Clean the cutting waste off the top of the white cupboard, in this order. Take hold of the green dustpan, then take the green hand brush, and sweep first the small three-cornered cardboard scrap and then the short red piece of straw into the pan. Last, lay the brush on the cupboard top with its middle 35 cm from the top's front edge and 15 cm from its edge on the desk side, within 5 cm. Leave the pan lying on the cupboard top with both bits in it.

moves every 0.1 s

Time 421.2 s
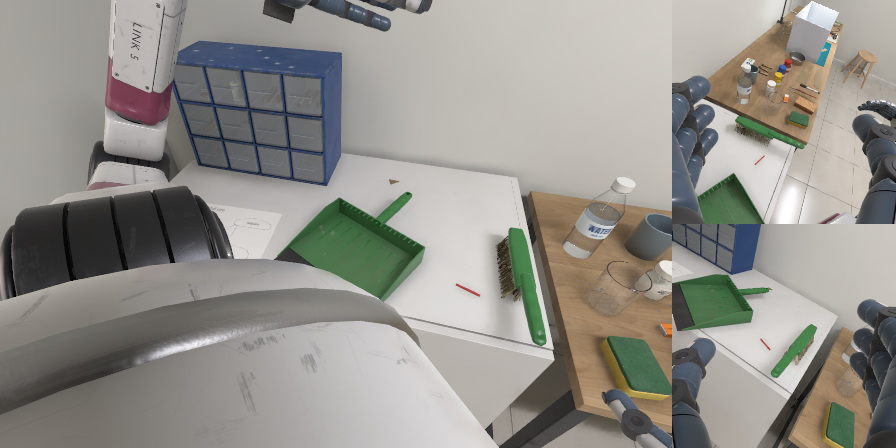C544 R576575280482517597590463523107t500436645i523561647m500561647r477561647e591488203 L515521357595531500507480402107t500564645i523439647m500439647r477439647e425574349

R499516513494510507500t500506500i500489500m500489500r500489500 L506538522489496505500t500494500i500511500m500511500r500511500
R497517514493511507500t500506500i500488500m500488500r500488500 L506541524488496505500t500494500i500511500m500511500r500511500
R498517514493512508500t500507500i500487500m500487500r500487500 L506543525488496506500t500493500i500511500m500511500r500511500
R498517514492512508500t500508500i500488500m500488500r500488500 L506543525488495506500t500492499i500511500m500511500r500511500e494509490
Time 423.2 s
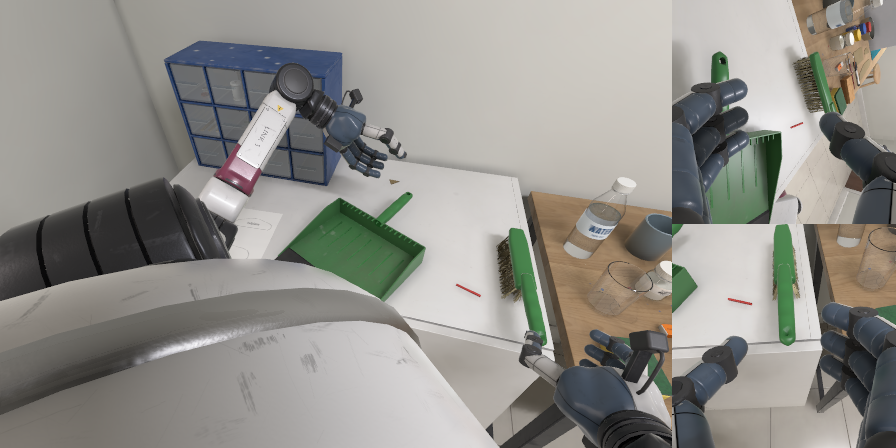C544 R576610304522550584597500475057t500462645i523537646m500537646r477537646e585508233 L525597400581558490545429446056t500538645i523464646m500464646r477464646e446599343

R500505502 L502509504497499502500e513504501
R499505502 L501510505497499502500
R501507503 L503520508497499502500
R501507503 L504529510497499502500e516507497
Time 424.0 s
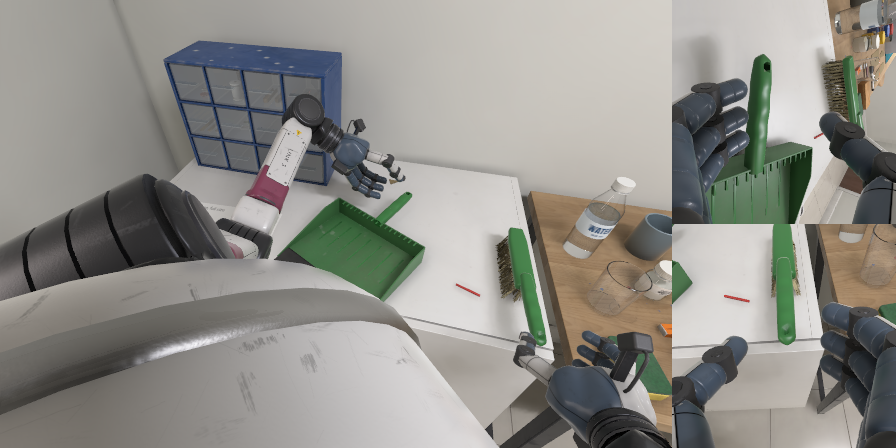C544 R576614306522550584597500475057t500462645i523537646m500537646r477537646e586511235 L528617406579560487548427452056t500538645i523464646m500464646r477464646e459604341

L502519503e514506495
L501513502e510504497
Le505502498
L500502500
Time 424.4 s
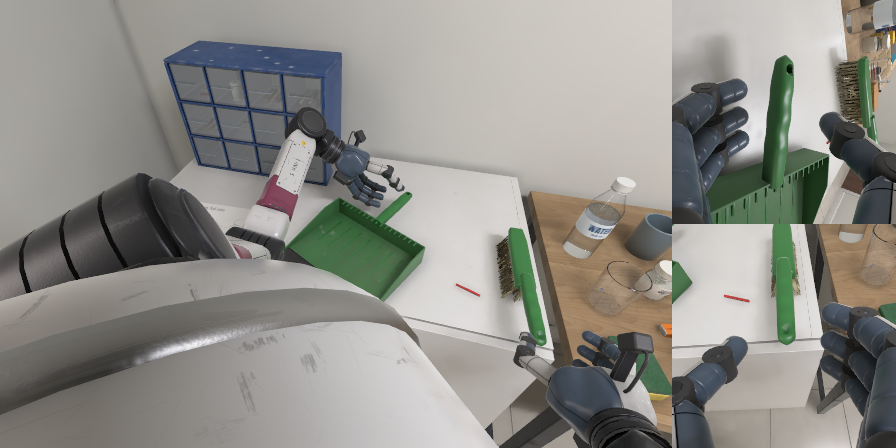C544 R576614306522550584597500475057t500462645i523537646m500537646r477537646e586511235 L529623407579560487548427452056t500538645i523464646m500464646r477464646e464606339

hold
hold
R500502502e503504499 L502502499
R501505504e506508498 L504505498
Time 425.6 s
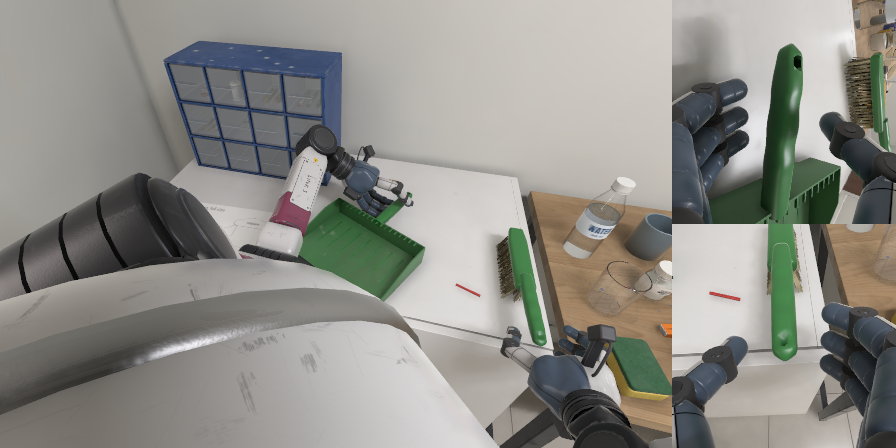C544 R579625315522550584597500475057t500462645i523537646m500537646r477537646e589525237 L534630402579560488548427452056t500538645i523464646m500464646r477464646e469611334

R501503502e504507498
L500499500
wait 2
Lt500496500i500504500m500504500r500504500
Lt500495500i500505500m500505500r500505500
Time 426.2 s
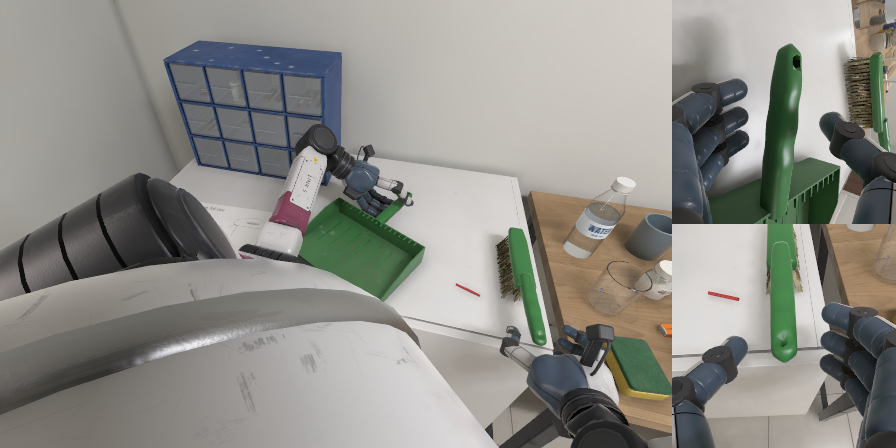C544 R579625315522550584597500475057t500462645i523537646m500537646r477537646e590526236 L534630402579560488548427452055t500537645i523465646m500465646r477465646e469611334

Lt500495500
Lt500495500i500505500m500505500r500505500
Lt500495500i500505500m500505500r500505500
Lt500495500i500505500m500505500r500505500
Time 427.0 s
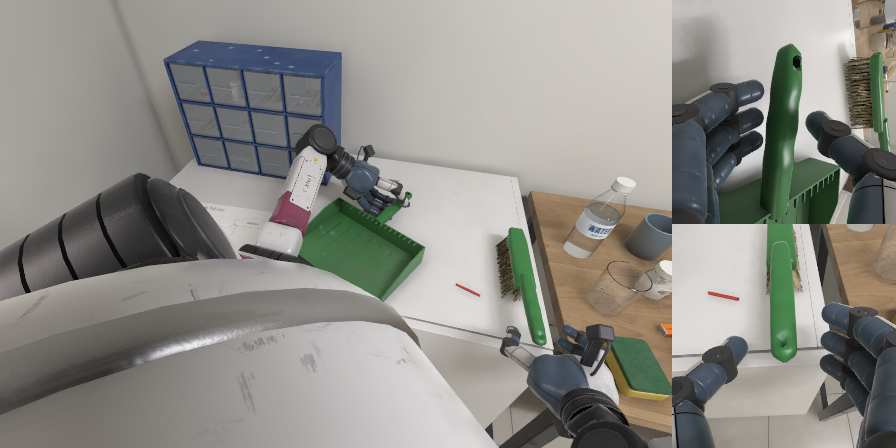C544 R579625315522550584597500475057t500462645i523537646m500537646r477537646e590526236 L534630402579560488548427452031t500526645i523477646m500477646r477477646e469611334

Lt500495500i500505500m500505500r500505500
Lt500495500i500505500m500505500r500505500
Lt500495500i500505500m500499500r500505500
Lt500500499i500499500r500505500
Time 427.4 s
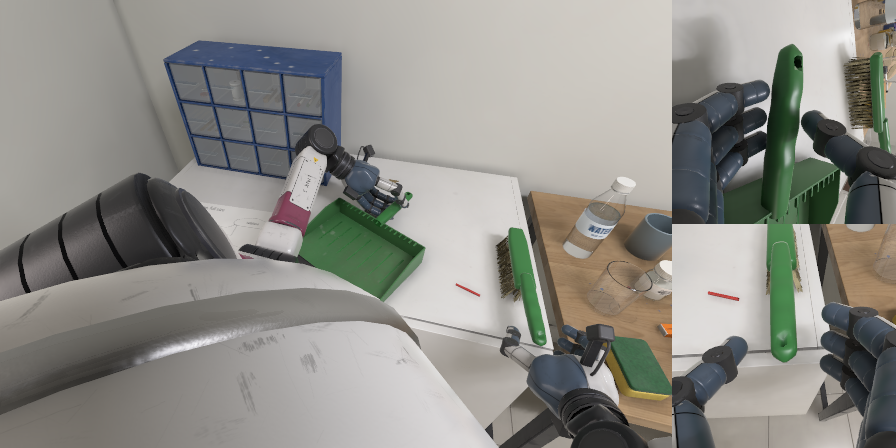C544 R579625315522550584597500475057t500462645i523537646m500537646r477537646e590526236 L534630402579560488548427452027t500523646i523480647m500478647r477482646e469611334

Li500499500r500505500
Lt500500499r500505500
Lr500505500
Li500501500m500501500r500501500
Lt500495499i500503499m500503499r500501499
Lt500492498i500505499m500505499r500503499
Lt500490497i500506498r500504498
Lm500505499
Lt500491497m500505499r500505498
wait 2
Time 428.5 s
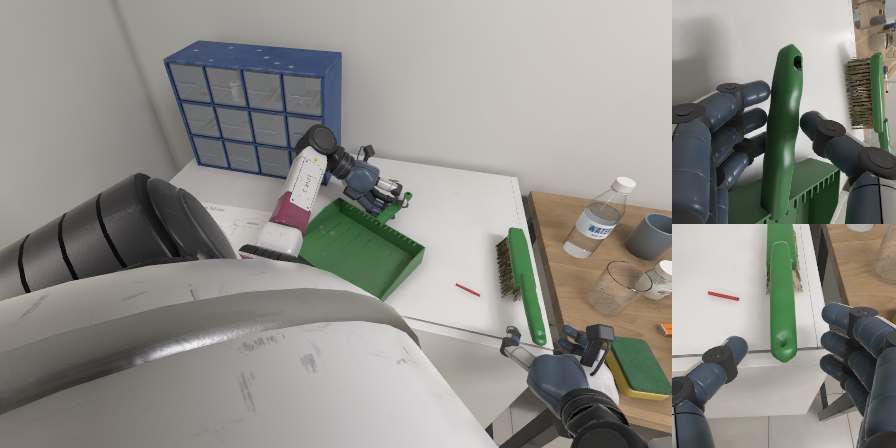C544 R579625315522550584597500475057t500462645i523537646m500537646r477537646e590526236 L534630402579560488548427452025t500522644i523481646m500479647r477487646e469611334

Rt500505500i500495500m500495500r500495500 L498499501500497500500
L496499502500494499500
Rt500505500 L494498502500490498500
Rt500505500i500495500m500495500r500495500 L491497504500486498500
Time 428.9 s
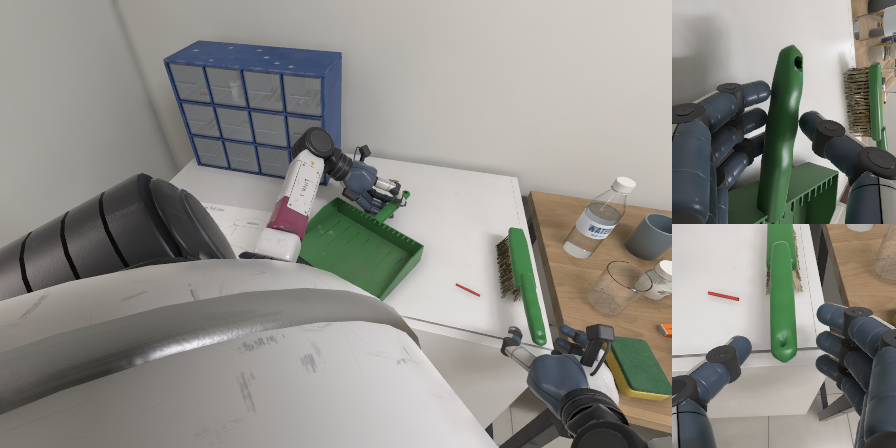C544 R579625315522550584597500475049t500465645i523533646m500533646r477533646e590526236 L533629403581559495551426456024t500521644i523481646m500479647r477487646e469613331

Rt500505500i500495500m500495500r500495500 L488496504500484498500
Rt500505500 L487496504500484498500
Rt500505500i500495500m500495500r500495500 L485497504500483498500e495511480
Rt500505500i500496500m500496500r500496500 L484498505500483499500m500506498r500506498
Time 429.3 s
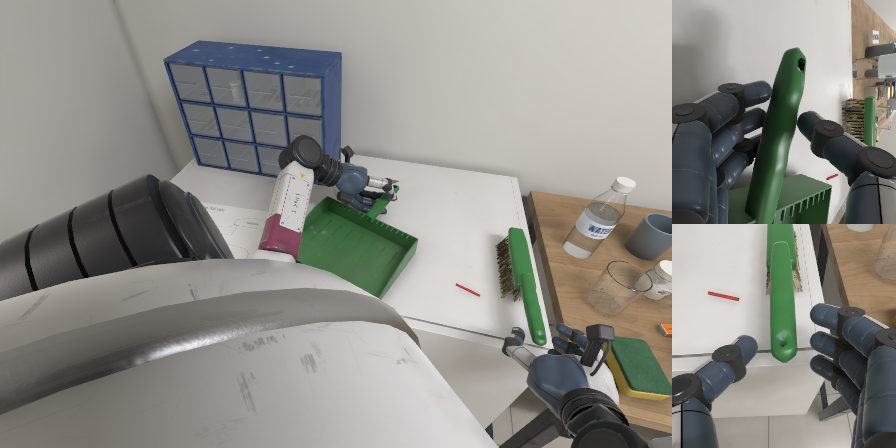C544 R579625315522550584597500475039t500470645i523528646m500528646r477528646e590526236 L527628406581557515558425469023t500520644i523482646m500479647r477487646e468618322

Rt500505500i500496500m500496500r500496500 L483499506500482499500
Rt500505500i500496500m500496500r500496500 L482500508500482500500
Rt500505500i500496500m500496500r500496500 L480500509500482500500
Rt500505500i500496500m500496500r500496500 L480500510500482499500
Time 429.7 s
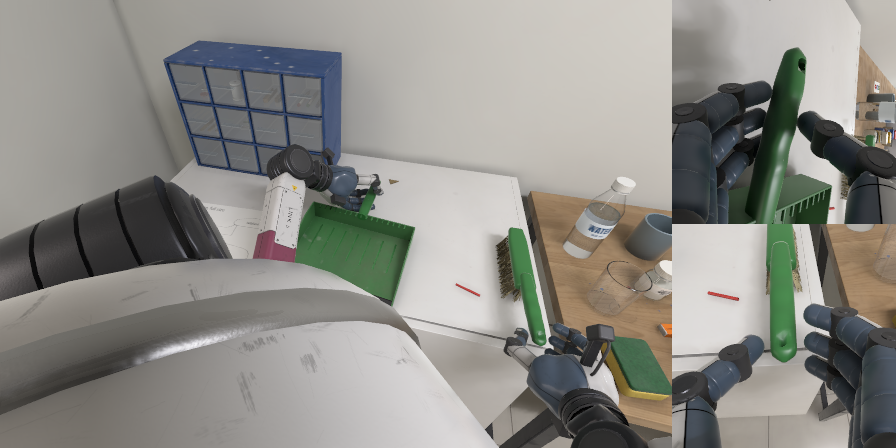C544 R579625315522550584597500475029t500476645i523523646m500523646r477523646e590526236 L519628409574557535564425485022t500520644i523482646m500480646r477487646e468622314

Rt500505500i500496500m500496500r500496500 L480499511500482499500
Rt500505500i500496500m500496500r500496500 L481500511500483500500
Rt500505500i500496500m500496500r500496500 L483500510500483500500e505503489
Rt500505500i500496500m500496500r500496500 L484499509500483500500
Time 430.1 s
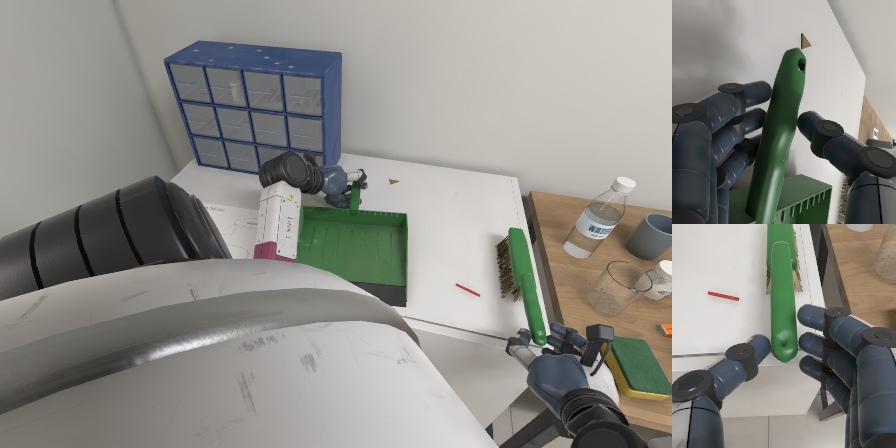C544 R579625315522550584597500475020t500481645i523518646m500519646r477518646e590526236 L510628414563557553566425502022t500520644i523482646m500480646r477487646e470623309

R501498501502501500500t500499500i500496500m500501500r500496500 L486499505500483500500
R502495501504501501500t500499500i500496500r500496500 L488500501500483500500
R505491502509500502500i500496501r500496501 L490500495500484500500
R507487502513500503500i500496500r500496500 L488500489500484500500
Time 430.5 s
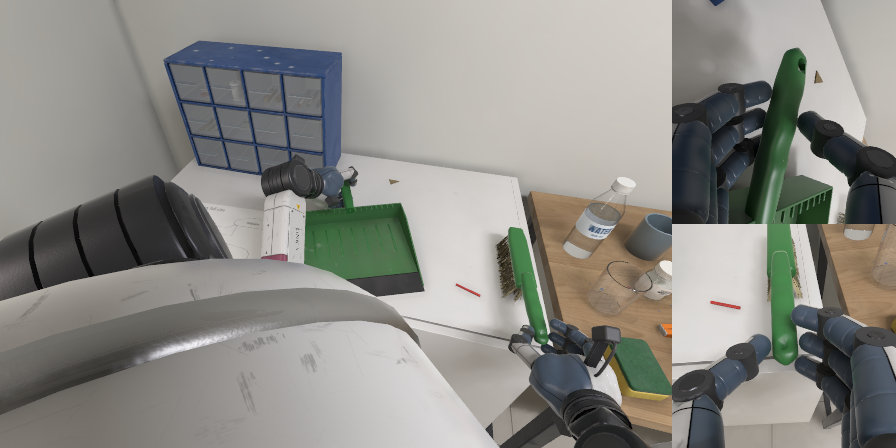C544 R580623316522544587597503474021t500480645i523514647m500520646r477515647e592528234 L505628415549557566564425517022t500520644i523482646m500480646r477487646e476625303

R508485503515501503500i500495500r500495500 L482500487500484500500
R507485503515501503500i500494500r500494500 L475500490500485499500
R505488503512501502500i500495500r500494500 L468500496500485499500
R504492502508501502500i500495500r500494500 L464500502500485500500e502501494
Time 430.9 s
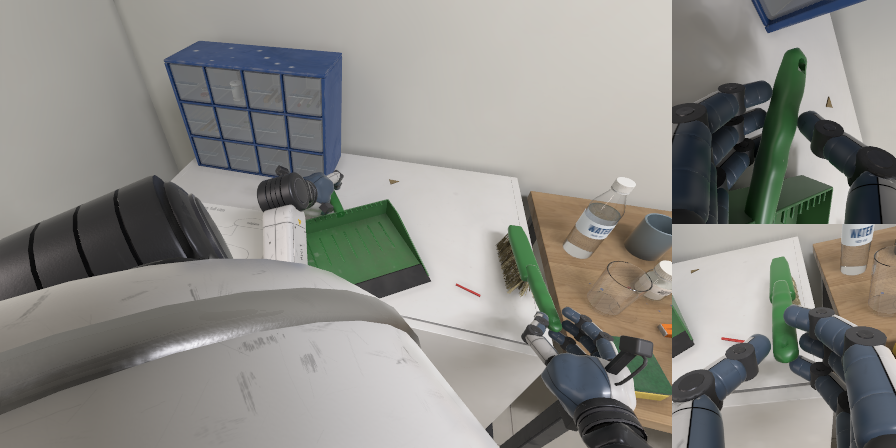C544 R583617317522527594596512474022t500480645i523508647m500520646r477510647e598534229 L494628412533556576558424531022t500520644i523482646m500480646r477488646e481626295

R502496501504500501500t500505499i500498499m500498500r500497499 L463500506500485500500
Rt500514495i500495497m500493498r500494497 L462500508500486500500
Rt500522490i500491495m500489496r500490494 L462500508500486500500
Rt500522489i500491495m500487495r500489494 L462500508500485500500
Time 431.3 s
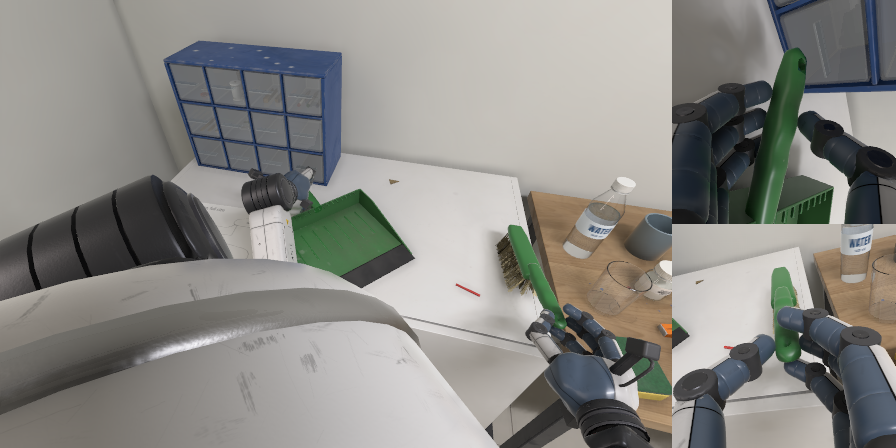C544 R584616317521524595596514475017t500485644i523503644m500520646r477504645e598535228 L477628415516556581550425542022t500520644i523482646m500480646r477488646e481626296

Rt500520490i500492497m500483495r500491496 L462499507500485500500
Rm500480494r500495499 L464499506500486500500e502498507
Rt500517492i500498500m500479493r500497500 L473500504500489500500t500494498i500503500e501499505
Ri500499500 L482500502500492500500
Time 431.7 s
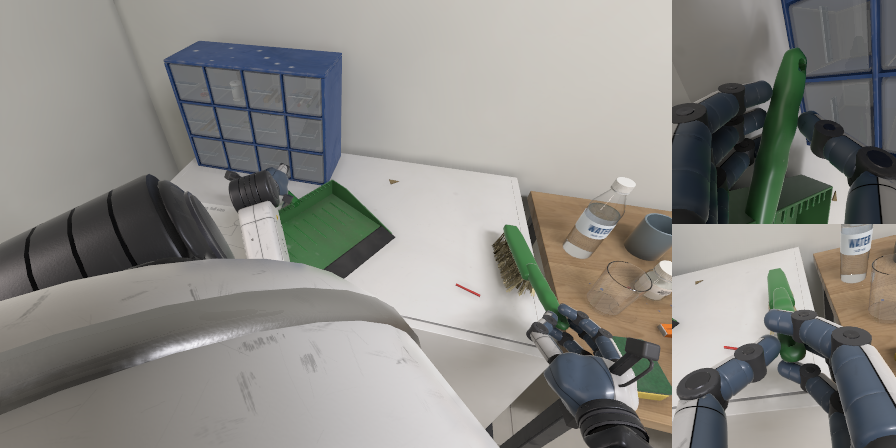C544 R584616317522524595596514475016t500488643i523496641m500522647r477500644e599536228 L462628417501557582541425551022t500520644i523482646m500480646r477488646e482625299

Ri500499500m500478492 L491500500
hold
L500499500500499500500
hold
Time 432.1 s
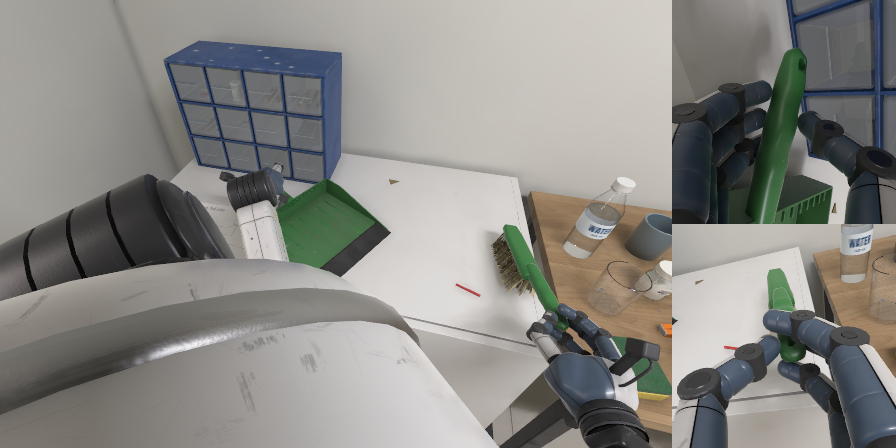C544 R584616317521524595596514475016t500488643i523495641m500522647r477500644e598535228 L460628418497557582539425553022t500520644i523482646m500480646r477488646e483625299

Rt500517492m500477492
R500500501 L500500500
R501500506500498500500
R501500514500496500500 L500500500501500499500
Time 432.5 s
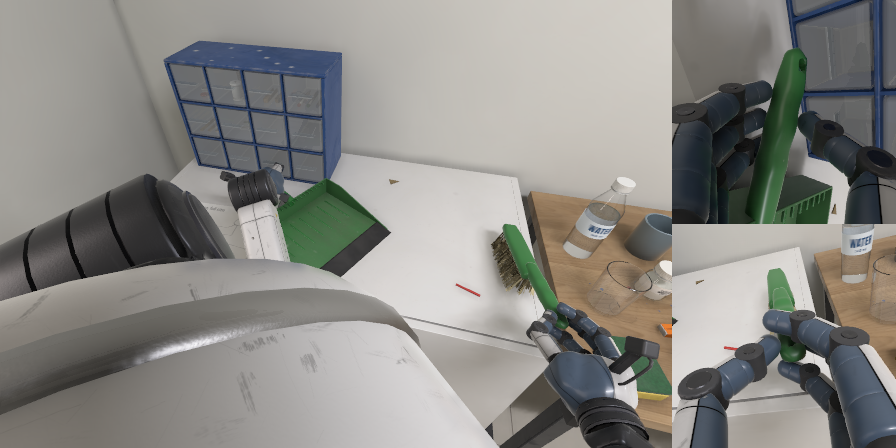C544 R584616318521524595596514476016t500488643i523495641m500522647r477500644e598536228 L460628418497557582539425553022t500520644i523482646m500480646r477488646e483625299

R502499525500493501500i500499500m500476491
R504499535500490501500
R505499541500488501500
R505499543500487501500
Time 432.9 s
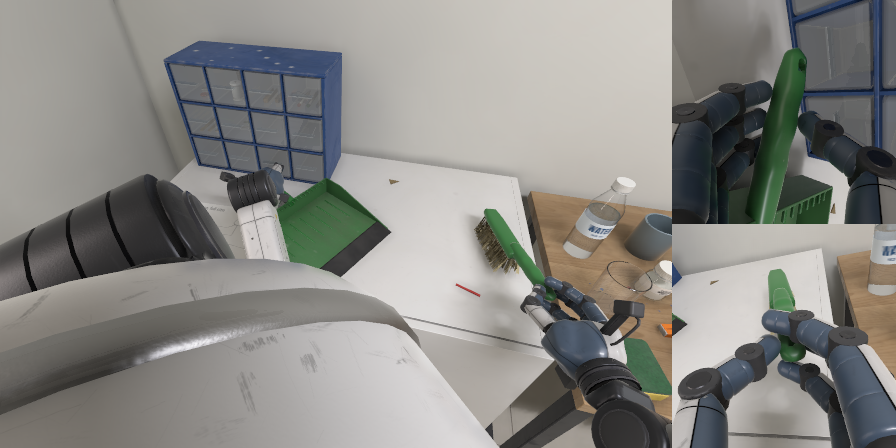C544 R585616332508524597598515489016t500488643i523494641m500522647r477500644e597538231 L460628418497557582539425553022t500520644i523482646m500480646r477488646e483625299

R505499542500486500500
R505499540500486500500t500518491m500475491r500498500e490521511
R505500538500488500500
R505500534499489500500
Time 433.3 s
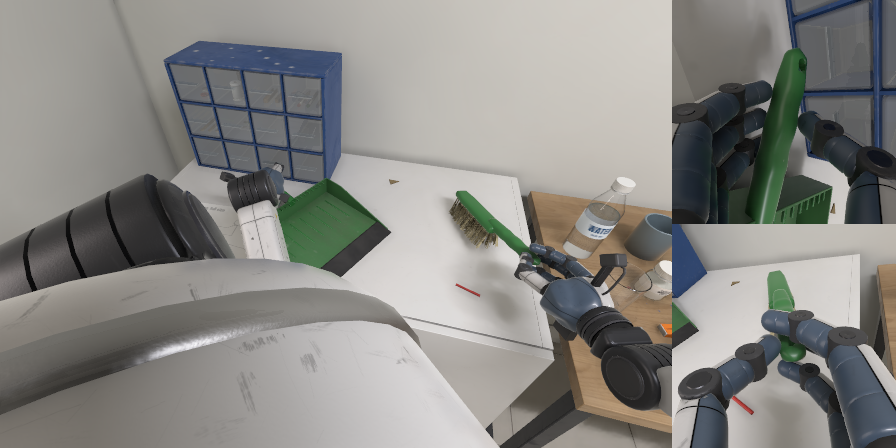C544 R587616350489524596599515508016t500489643i523494641m500522647r477500645e592548236 L460628418497557582539425553022t500520644i523482646m500480646r477488646e483625299

R504500525499492500500
R503500517500495500500 Li500502500r500506497
R501500508500497500500
Rm500474490
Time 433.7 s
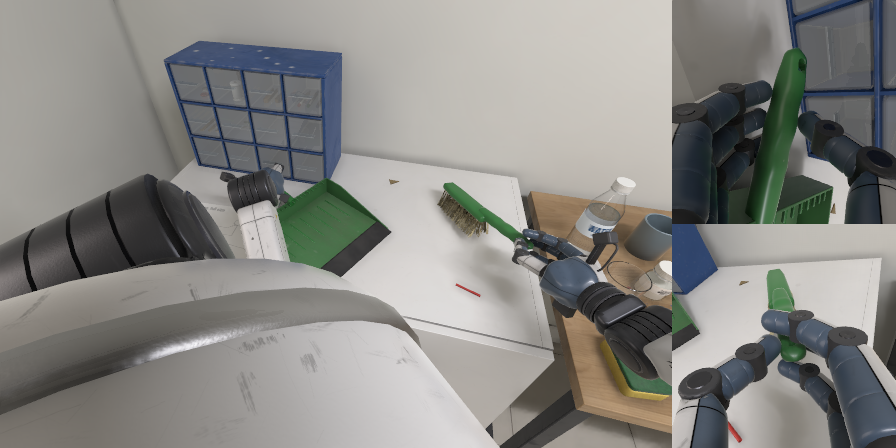C544 R588616358480525595597515517016t500489643i523494641m500522647r477501645e585553241 L460628418497557582539425553022t500520644i523482646m500480646r477488646e483625299

R500499500
hold
hold
L499499500e493502499
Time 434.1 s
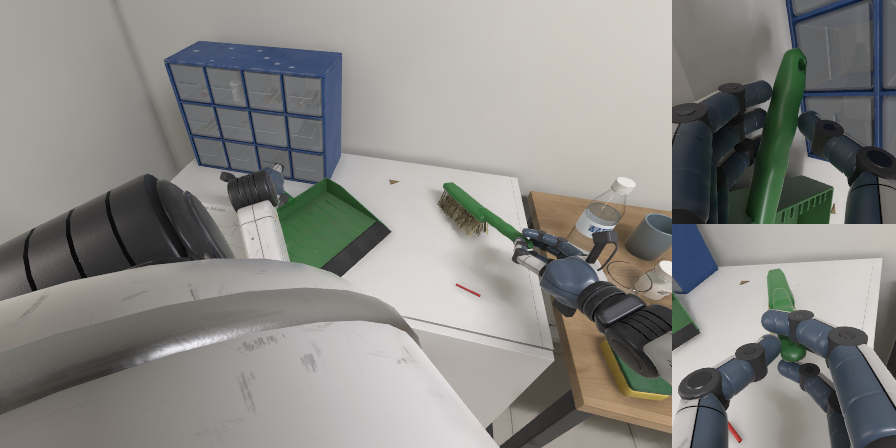C544 R588616358480525595597515517016t500489643i523494641m500522647r477500645e585552242 L460628418497557582539425553022t500520644i523482646m500480646r477488646e483625299

Rr500499500 L498497501501499500500e479504498
L497495502e463505496
Le452504495
L500501499e450501494
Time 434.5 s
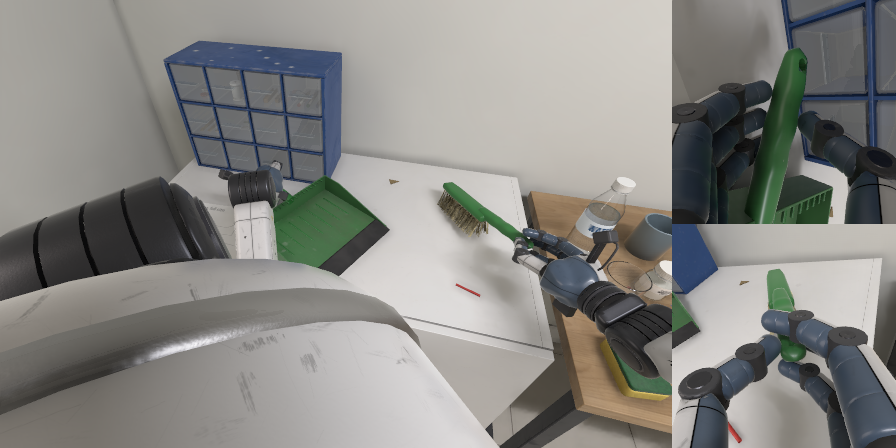C544 R588616358480525595597515517016t500489643i523494641m500522647r477501645e586552241 L459627418496556583539424553022t500520644i523482646m500480646r477488646e469626298

R500500500t500517492m500473489 L502503497500501499500e459499495
L502503498e475499497
L501501499
hold
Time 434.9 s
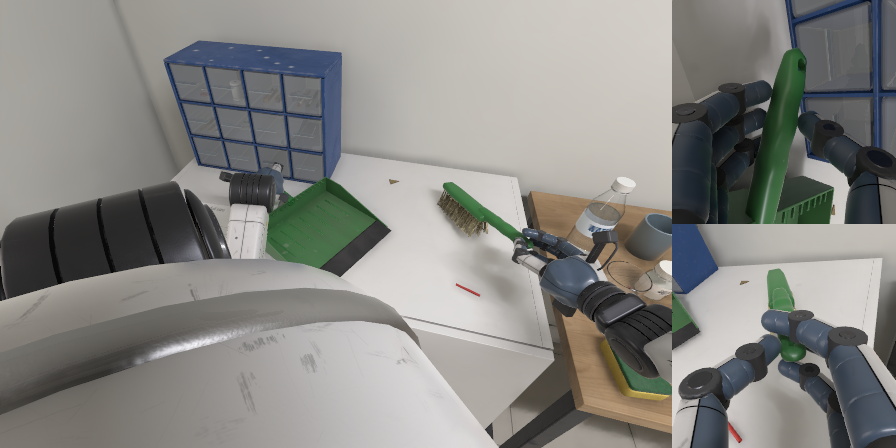C544 R587616358480525595597515517016t500489643i523494641m500522647r477501645e586552241 L460628417497556583539425553022t500520644i523482646m500480646r477488646e458626296

hold
hold
Le484497500
Le463493502
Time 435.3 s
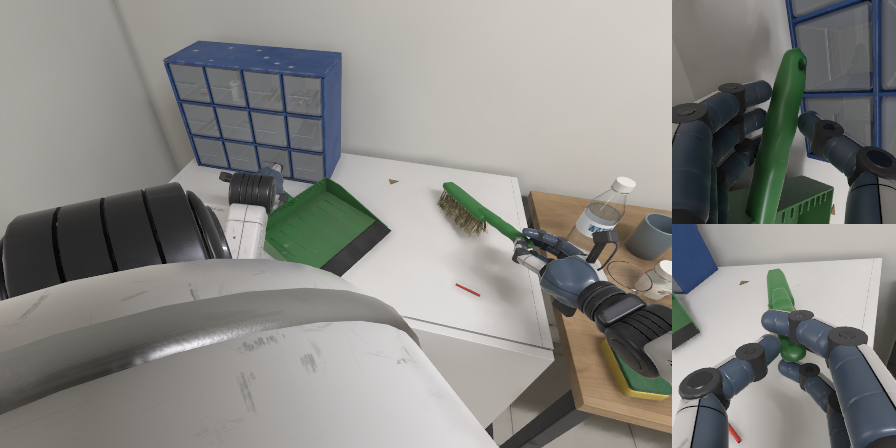C544 R587616358480524595597515517016t500489644i523494641m500522647r477501645e585552241 L460628417497556582539425553022t500520644i523482646m500480646r477488646e455626296

Le451488504
Le450484506
L500499500e451480508
Ri500499500m500472488r500500501 Le453477510
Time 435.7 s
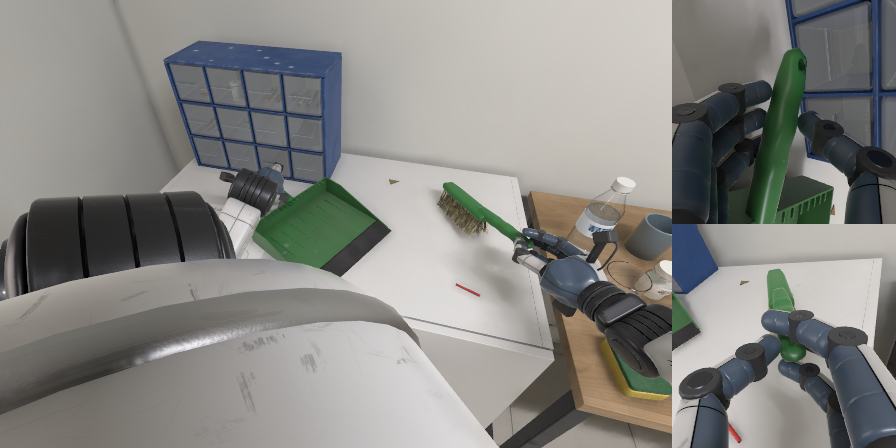C544 R588616358480524595597515517016t500489644i523494641m500522647r477501645e585552242 L460628417496556582538425553022t500520644i523482646m500480646r477488646e435620299

Le456474512
Le470481509
hold
Rr500499499
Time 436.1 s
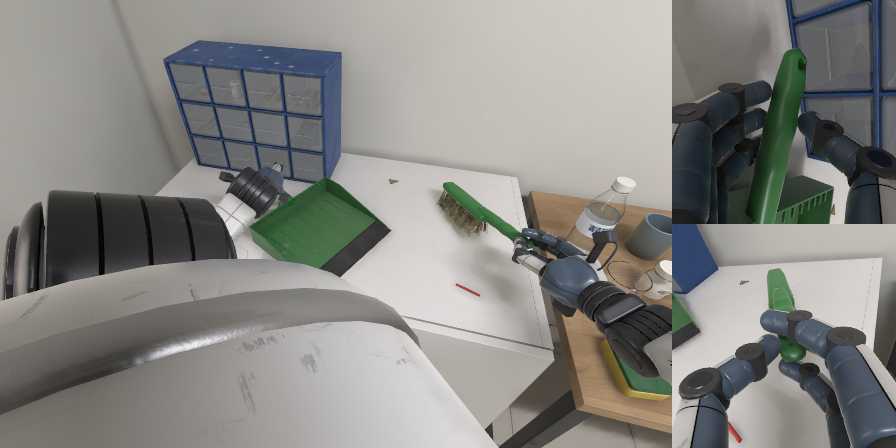C544 R587616358480525595597515517016t500489644i523493641m500522647r477501646e586552241 L459628417497556582538425553022t500520644i523482646m500480646r477488646e422612302

hold
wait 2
R500499500
L500499500
Re507499498 Le498503502
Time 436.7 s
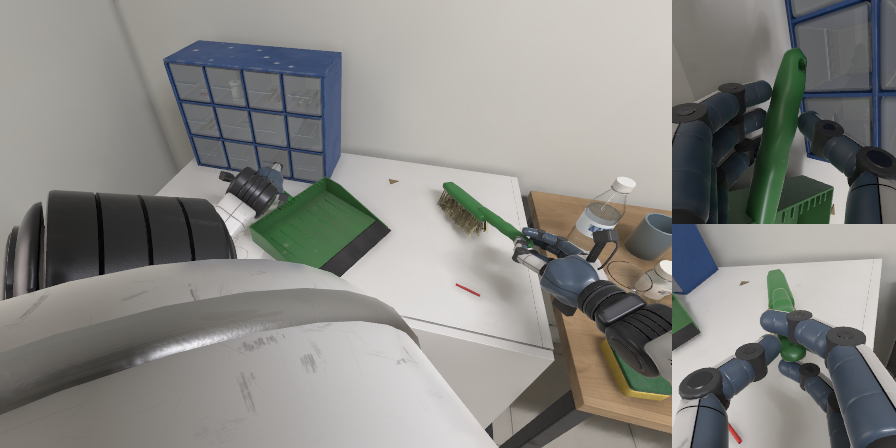C544 R587615358480524595597515517016t500489644i523493641m500522647r477501646e586552241 L459627417497556583538424553022t500520644i523482646m500480646r477488646e422612302

R500499500e511499497 Le497505503
Re512498498 L501499500e497506503
R500497500e512497498 Lt500495499m500506498e498506504
R499498499e514499498 Le498508504
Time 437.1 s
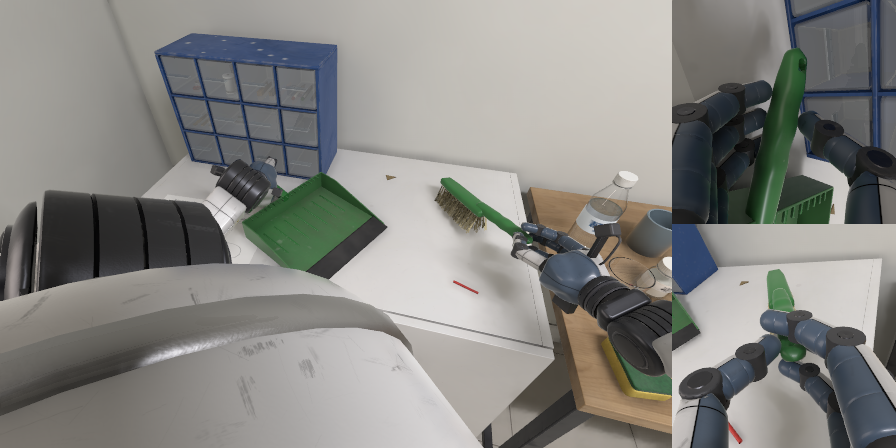C544 R584610356480525595597515517016t500489644i523493641m500522647r477501646e587546239 L456622415497556582539425553022t500520644i523482646m500480646r477488646e418609302

R500498500e516499497 Le497509504
Re517500497 L500499500e497509505
R500498500e518501498 Le497509505
Rt500517492m500471487r500500501e519501498 Le497509505
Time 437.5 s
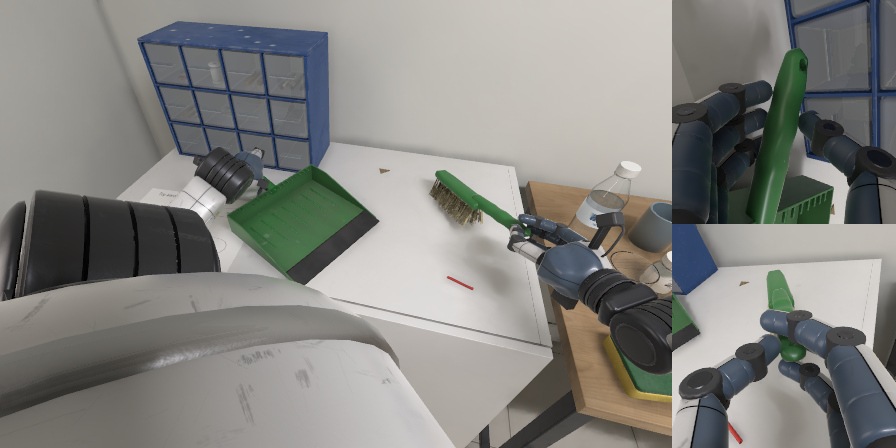C544 R578601352480525595597515516016t500489644i523493641m500522647r477501646e588538234 L450614412497557582539425553022t500520644i523482646m500481646r477488646e411605300

R500498500e519501499 Le497509505
Re518501499 Le498509505
R500498500501500499500e516500500 Le499508504
Re514500501 Le499508504
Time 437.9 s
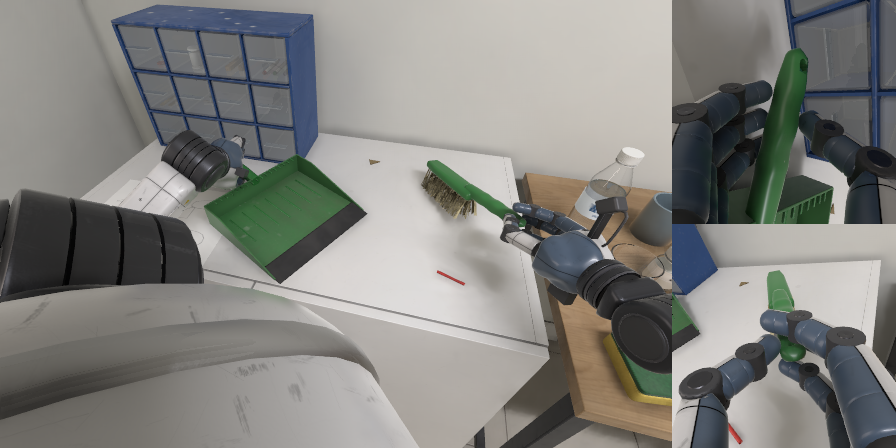C544 R570591348481524595598514516016t500488644i523493641m500522647r477501646e588529229 L442604407497557582539425553022t500520644i523482646m500481646r477488646e402598298

Re513500502 Le499508503
Re512500502 Le499507503
R499500500e511499503 Le500507503
Re510499503 Le500507503
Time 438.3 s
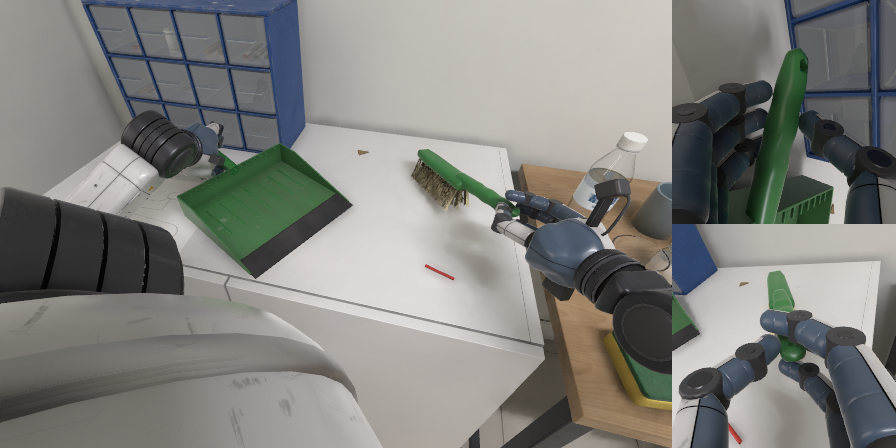C544 R562581343481524595598514516016t500488644i523493641m500522647r477501646e585518226 L434594403497557582539425553022t500520644i523482646m500481646r477488646e393591295

Re509499503 Le500506502
Re508499502 Le500506502
R500500500e507500502 L499500500e501506502
Re506501502 Le501505501
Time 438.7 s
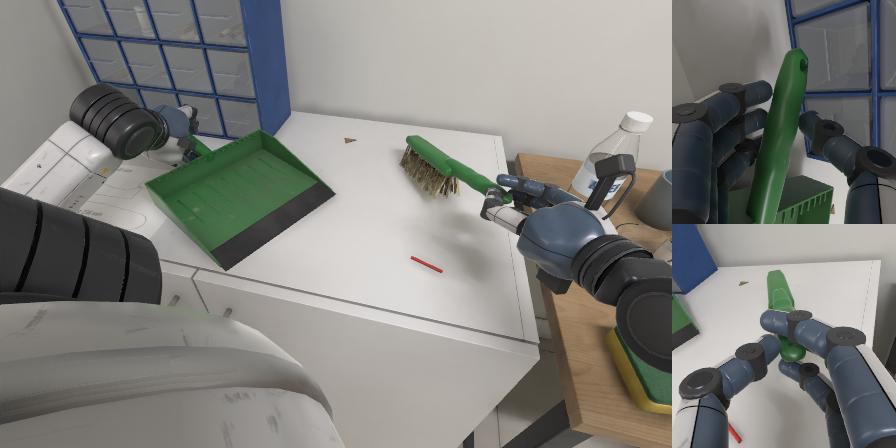C544 R554571338481524595598514516016t500488644i523493641m500522647r477501646e580507222 L426583398497557582539425553022t500520644i523482646m500481646r477488646e385582291

R500500501e505501501 Le501505501
Re504501501 Le501504501
R500501500e503501501 Lt500494498r500504498e502504500
Re503502500 Le502503500
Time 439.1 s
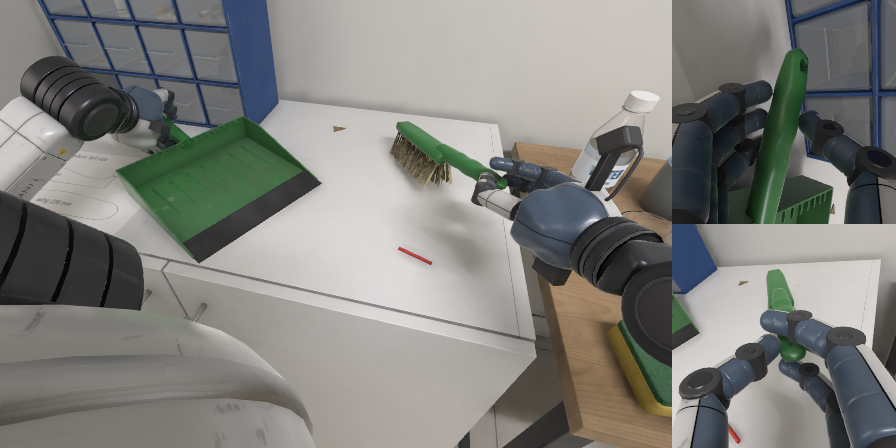C544 R548563335480524595598514516016t500488644i523493641m500522647r477501646e576499219 L420575395497557582539425553022t500520644i523482646m500481646r477488646e380576288

R500500500500500501500e502502500 L500500500e501502500
Re501502501 Le501502500
hold
R499501500
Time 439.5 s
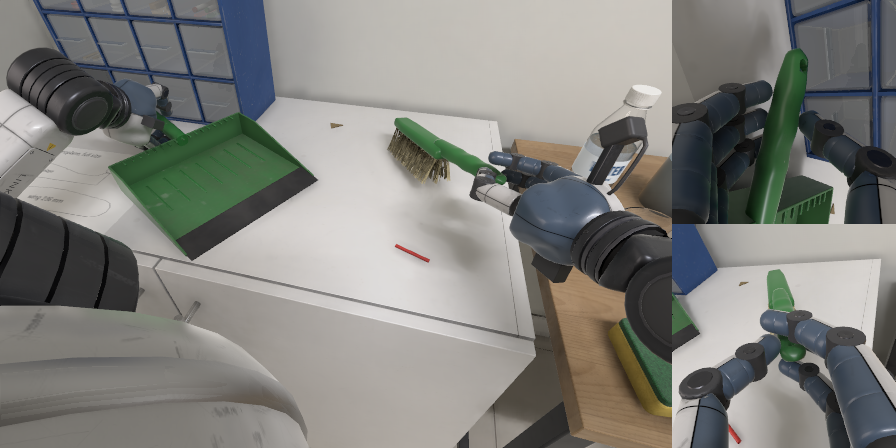C544 R547561334480524595597515516016t500488644i523493641m500522647r477501646e575498218 L419573394497557582539425553021t500520644i523482646m500481646r477488646e379574288

R499500500
hold
hold
hold
Re507507497
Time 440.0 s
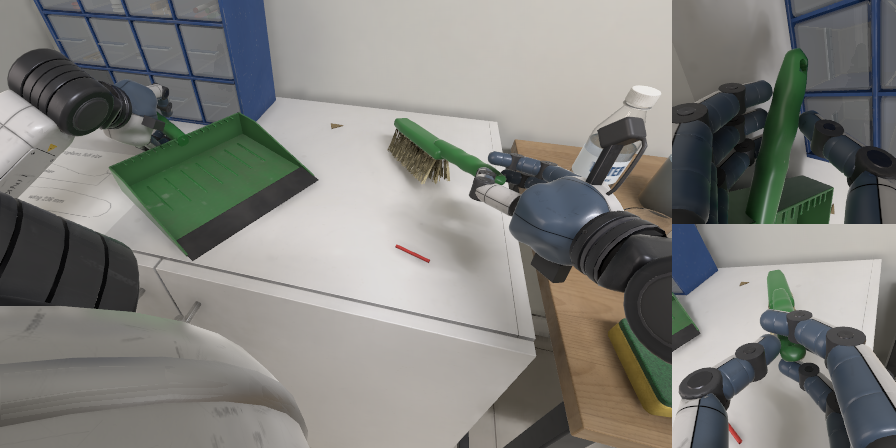C544 R547561334480524595597515516016t500488644i523493641m500522647r477501646e575498219 L419573394497557582539425553021t500520644i523482646m500481646r477488646e379574288

Rt500516493e518518491
Re523526489
Re522528489
Re519528490
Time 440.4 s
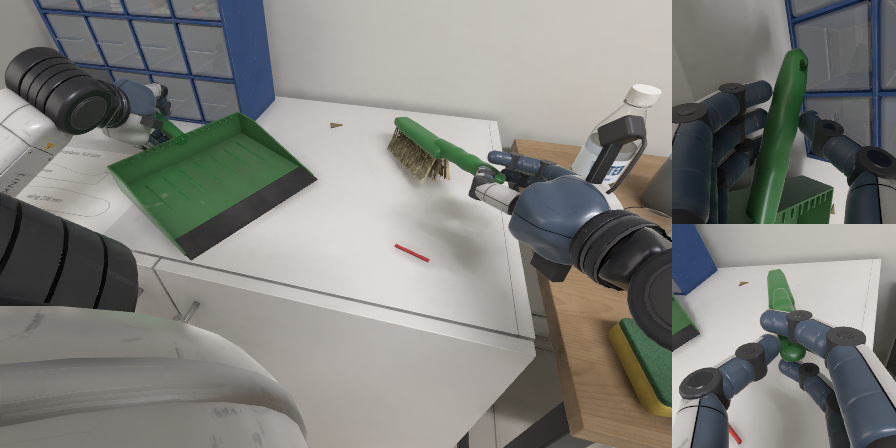C544 R547561334480524595597515516016t500488644i523493641m500522647r477501647e583506215 L419573394497557582539425553021t500520644i523482646m500481646r477488646e379574288

Re516527491
Re513526493
Re512525493
Re510524494
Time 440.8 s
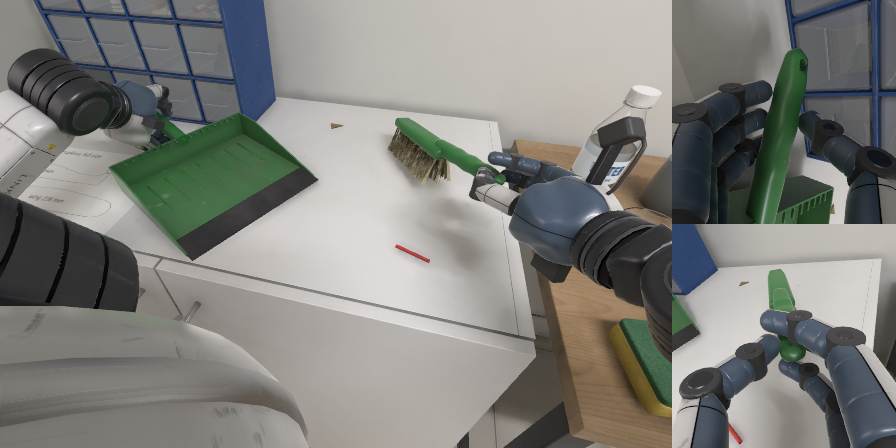C544 R547561334480524595597515516016t500488644i523493641m500522647r477501647e589517212 L419573394497557582539425553021t500520644i523482646m500481646r477488646e379574288

R498501505
R496500511501499501500
R492501519502499502500
R490502525503500503500
